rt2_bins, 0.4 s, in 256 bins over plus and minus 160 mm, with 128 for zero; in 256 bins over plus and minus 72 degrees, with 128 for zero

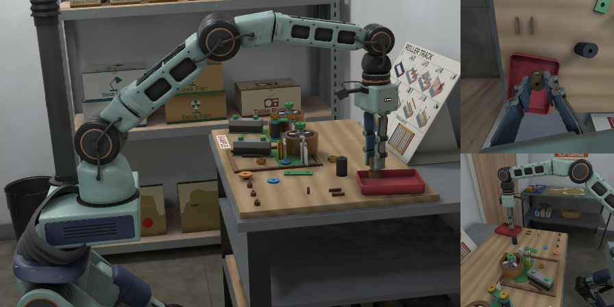R 662 -68 88, 0 0 -100, -26 97 0, 26. Base. Camera 160 -1558 614, 10 95 -31, 99 -12 -5

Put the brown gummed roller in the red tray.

0 128 128 113 128 128 128 218 128 128 128
